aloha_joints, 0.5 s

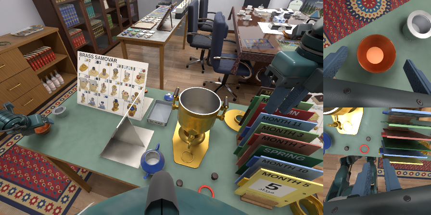R joints 106 65 -81 124 -70 106 -119, 342 -259 380, 0 0 -100, 1 -100 0, 22. L joints 63 67 -96 67 -121 30 -127, 537 582 61, 52 27 -81, 47 -88 1, 102. Torso joints 479. Base. Head 0 45. Camera 111 0 610, 71 0 -70, 0 -100 0
[1.099, 1.163, -1.667, 1.164, -2.107, 0.516, -2.219, 0.93, 1.854, 1.140, -1.405, 2.160, -1.226, 1.850, -2.071, 0.20, 0.479, 0.000, 0.000, 0.000, 0.001, 0.782]

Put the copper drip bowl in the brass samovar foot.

[1.066, 1.069, -1.674, 0.999, -2.013, 0.452, -2.317, 0.93, 1.854, 1.140, -1.405, 2.160, -1.225, 1.850, -2.071, 0.20, 0.479, 0.000, 0.000, -0.001, 0.002, 0.781]
